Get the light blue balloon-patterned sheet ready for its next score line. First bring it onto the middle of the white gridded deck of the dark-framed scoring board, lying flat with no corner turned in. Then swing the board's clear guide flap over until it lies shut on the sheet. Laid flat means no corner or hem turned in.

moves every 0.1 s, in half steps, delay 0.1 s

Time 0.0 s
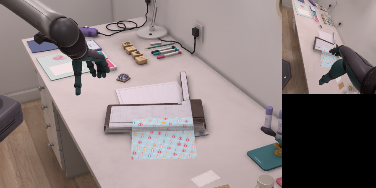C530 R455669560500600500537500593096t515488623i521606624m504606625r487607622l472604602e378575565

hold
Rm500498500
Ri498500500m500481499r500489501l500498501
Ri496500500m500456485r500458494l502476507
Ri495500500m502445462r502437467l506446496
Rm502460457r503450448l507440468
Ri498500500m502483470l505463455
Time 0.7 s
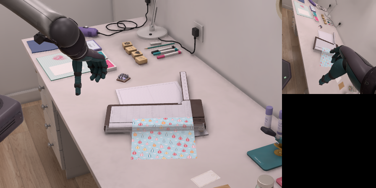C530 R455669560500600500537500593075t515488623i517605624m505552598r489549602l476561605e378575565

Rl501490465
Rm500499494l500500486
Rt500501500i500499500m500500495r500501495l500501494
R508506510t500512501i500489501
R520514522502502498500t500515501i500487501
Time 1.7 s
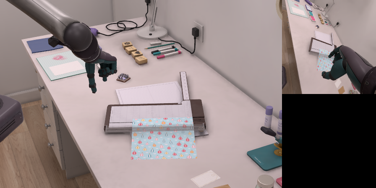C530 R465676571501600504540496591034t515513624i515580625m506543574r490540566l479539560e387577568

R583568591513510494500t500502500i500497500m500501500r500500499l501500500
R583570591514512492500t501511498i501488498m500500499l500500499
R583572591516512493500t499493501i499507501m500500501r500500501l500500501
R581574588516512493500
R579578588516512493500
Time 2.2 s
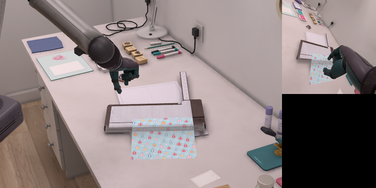C530 R483691591505599514547485587025t515519624i515575625m506543574r490540566l479539559e408585576

R578580586516512493500
R578582584516514493500t500499500e585564522
R576586581514514492500e586570520
R575590579514512492500
R571594576514512492500
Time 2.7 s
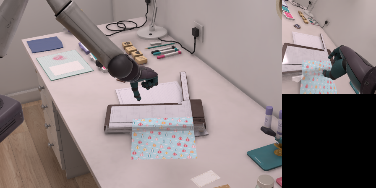C530 R498706607510597522553476582029t515516624i515577625m506543574r490540566l478539560e422595580

R568598574514512492500
R561604568513510494500
R554610559511510494500
R541604544
R525588527
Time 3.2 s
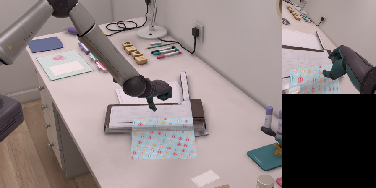C530 R512729622514595529557468575029t515516624i515577625m506543574r490540566l478539560e440617586

R512560514503502496500
R505532505
hold
hold
R498500500
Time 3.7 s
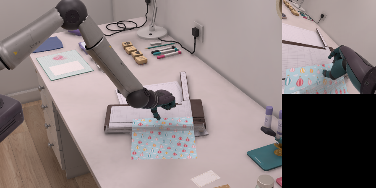C530 R513737624516594530558466574029t515516624i515577625m506543574r490540566l478539560e444624587

hold
hold
hold
hold
R496496499
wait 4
R498512498
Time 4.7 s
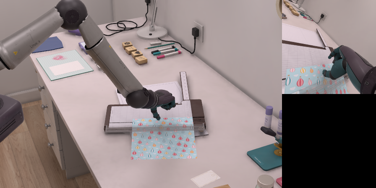C530 R513737624516594530558466574029t515516624i515577625m506543574r490540566l478539560e444624587

R501524496
R501532496
R500530498
R498520500
hold
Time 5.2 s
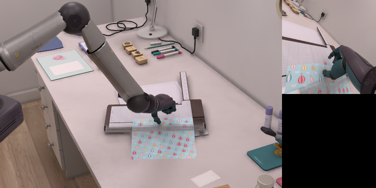C530 R514741624516594530558466574027t515518624i515577625m506543574r490540566l478539560e446628587

R496510499
hold
Rt500496501
hold
R498508502t499495501
R496506509t499494501
R492504519t499493501
R487504538
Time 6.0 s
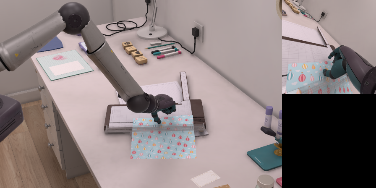C530 R514741625516594530558467575028t514518624i515577625m506543574r490540566l478539560e445628587

R481504558
R478506575t502495500
R474506587
R472506595
R472506598t503496501
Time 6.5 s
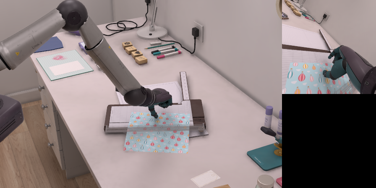C530 R510741639516594530558467575030t513516624i515577625m506543574r490540566l478539560e443627594

R472506598
R473506591t503496501
R476506577
R481506559t503497500
R487506536
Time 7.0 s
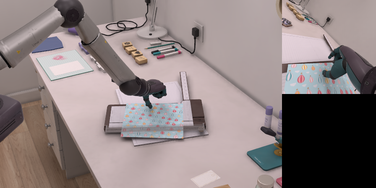C530 R506741654516594530558467575030t515515625i515577625m506543574r490540566l478539560e440628601

R490506519
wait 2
Rt501498501
hold
R496502497
R497488495
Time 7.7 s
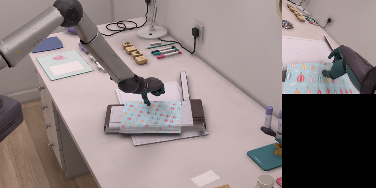C530 R505741658516594530558467575029t516516625i515577625m506543574r490540566l478539560e439628603

R495472485502502500500t500497500
R487458451504504499500
R479452415509506498500t499501499
R471458381511508496500
R466466366513508496500t499502499
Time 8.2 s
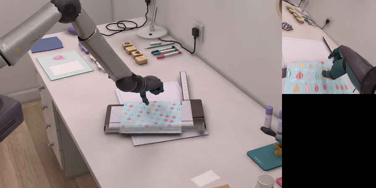C530 R503735650517593532559464572031t516515624i515577625m506543574r490540566l478539560e437620598

R464476357515510497500t499501500
R462484355515510497500
R460492354515510497500
R458500356515510497500
R457514358515510497500
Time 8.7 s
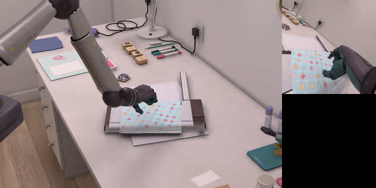C530 R497731625522590539562457565029t515516624i515577625m506543574r490540566l478539560e439616587

R457530368513510498500
R463548406511508498500
R471556446
R483552483
R492538501
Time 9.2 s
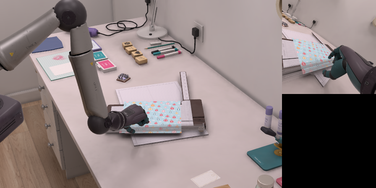C530 R490738602526586544565450557029t515516624i515577625m506543574r490540566l478539560e447624575

R495522505
hold
hold
hold
hold
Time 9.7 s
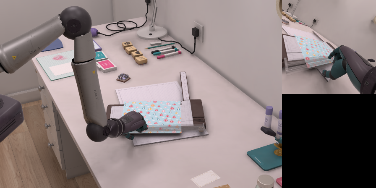C530 R489742602526586545565450557029t515516624i515577625m506543574r490540566l478539560e448627575

R499502508
R497504516
R498504520
R499500518
R498492512
R497484507
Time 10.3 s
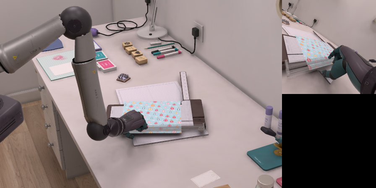C530 R489743605526586544565450557029t515516624i515577625m506543574r490540566l478539560e448627576

R497478506494500501500
R496474509483498503500
R495472513470498507500t501501500
R496468520460498509500
R496466524455498512500
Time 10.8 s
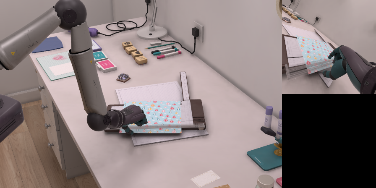C530 R489738607523591533566460564029t515516624i515577625m506543574r490540566l478539560e442618582

R495468528451498511500t501501500
R495470529451498511500
R496474534451498511500t501501500
R495480538451500513500
R495484538451500513500
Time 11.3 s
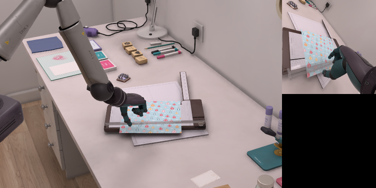C530 R488734612515599502567489573029t515516624i515577625m506543574r490540566l478539560e429605593

R495488540449502513500
R497492540449502511500
R499496540450502509500
R501500541451504509500
R501504539451504509500t499500500
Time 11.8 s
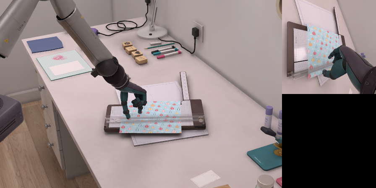C530 R487733619507595468568519571029t515517624i515577625m506543574r490540566l478539560e426603592

R497508538453504510500
R494514533460504509500
R493516529466504508500
R494518521475504505500
R497520516481502505500
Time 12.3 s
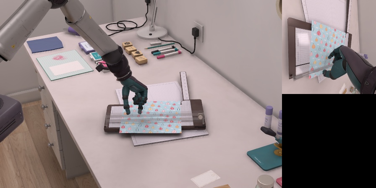C530 R486735625500583444568541561029t515517624i515577625m506543574r490540566l478539560e431610596

R498520512
R498520510496500501500
R498514512504500499500
R499506514510500500500
R499500518514500499500
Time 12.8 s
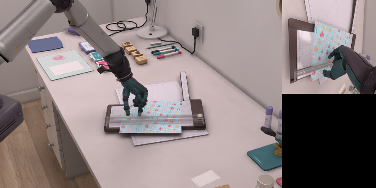C530 R486739628499581442568543560029t515517624i515577625m506543574r490540566l478539560e433614599

R500494520516500499500
R500484522520500500500
R498470522527500499500
R499462516527500499500e498470455
R498458510525500498500e496470455
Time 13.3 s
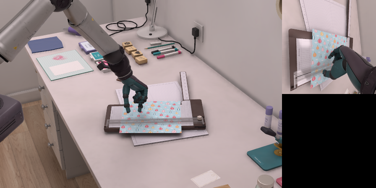C530 R486736633500589454568534565029t515517624i515577625m506543574r490540566l478539560e432611595

R499470504516500501500e498480465
R500482502510500500500e499488482
hold
hold
R498498498
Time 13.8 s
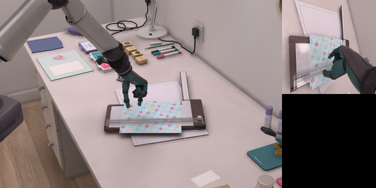C530 R486732634500592461568529568029t515517624i515577625m506543574r490540566l478539560e432608590

hold
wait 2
R496480497502500500500t500488500i500512500
R493460495504500501500t500476500i500524500
R484428489508500499500t500474498i500523499
R473406481512500500500t501483498i501515498
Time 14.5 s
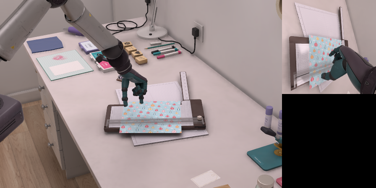C530 R486729633500592462568528568055t514499625i515596626m506543574r490540566l478539560e431607589

R461396470514500501500
R452398465514500501500i500503499
R452416465512500500500
R458438472
R473464481506500501500
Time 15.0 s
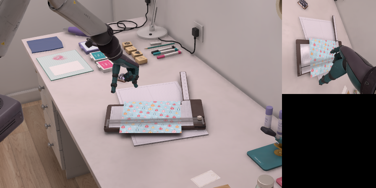C530 R478710628500596471568522570072t515488623i515606624m506543574r490540566l478539560e421593576

hold
hold
hold
hold
hold
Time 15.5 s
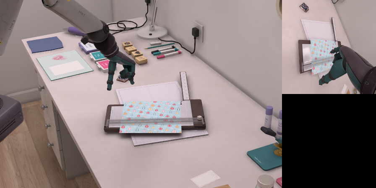C530 R476707626499596472568521571072t515488623i515606624m506543574r490540566l478539560e417590572

hold
hold
hold
hold
hold
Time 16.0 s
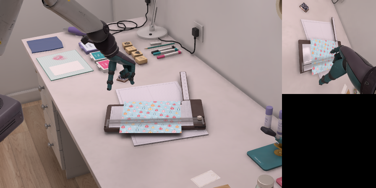C530 R476707626499596472568521571072t515488623i515606624m506543574r490540566l478539560e417590572

done
